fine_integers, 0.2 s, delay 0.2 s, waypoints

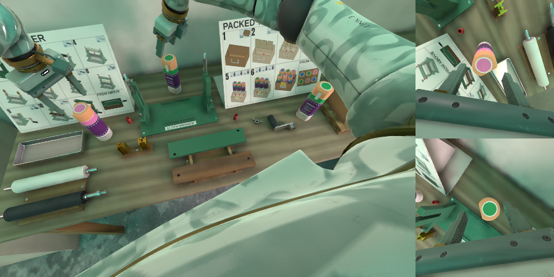R 672 -174 208, 33 24 -91, 57 -82 -1, 68. L 594 150 197, 0 0 -100, -53 85 0, 68. Base. Camera 115 -31 584, 42 -23 -88, -48 -88 0
67227,-17385,20838,-28103,-8708,-6011,6821,59450,15027,19658,8614,-30184,1,6811,0,0,0

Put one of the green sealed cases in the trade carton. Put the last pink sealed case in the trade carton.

68259,-17367,19888,-27897,-9065,-6266,6756,59434,14990,19704,8601,-30210,7,6811,0,55,6
